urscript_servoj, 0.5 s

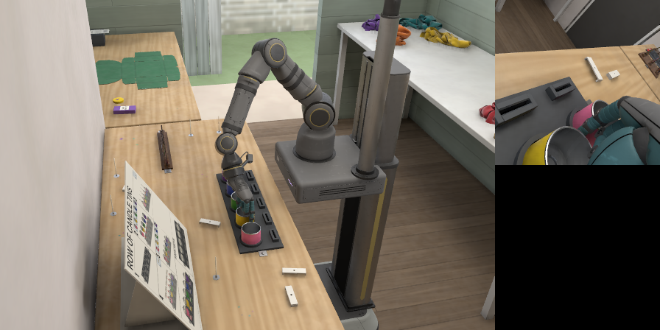R joints 14 35 41 116 25 35 -105, 358 237 47, 1 -1 -100, -26 97 -1, 47, tips 13 -1 104, 12 79 105, 5 37 62. Torso joints 588. Base. Camera 619 1413 971, -19 -83 -53, -98 21 1
servoj([0.2377, 0.6074, 0.7121, 2.0196, 0.4416, 0.6083, -1.8323])
rq_move(107)
set_thumb([0.013, -0.001, 0.104])
set_index([0.012, 0.079, 0.105])
set_middle([0.005, 0.037, 0.062])
set_torso([0.588])
set_base([0.000, 0.000, 0.0000])

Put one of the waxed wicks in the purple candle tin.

servoj([0.2511, 0.5442, 0.7351, 2.0203, 0.4563, 0.6564, -1.8026])
set_base([0.000, 0.000, 0.0001])
